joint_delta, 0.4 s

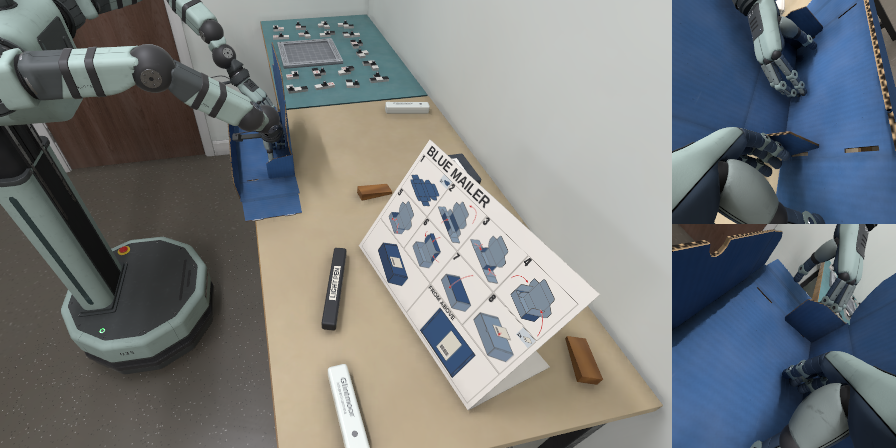R joints 95 -6 3 51 -36 -27 -53, 582 -17 795, 2 -2 -100, 17 99 -2, 81, tips 13 -8 104, 17 86 105, 3 87 105, -10 87 102. L joints 101 41 51 98 22 11 -79, 545 166 824, 7 8 -99, -76 65 0, 60, tips 13 -3 104, 18 -75 105, 3 -76 105, -11 -76 102. Torso joints 719. Base. Camera 598 -1027 1511, 12 69 -71, 99 -16 1

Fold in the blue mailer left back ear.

R477488498469525478511500t500500500i500501500m494510500r500500500 L487448501439471430368501t500500500i500500500m500500500r500500500 B500500500
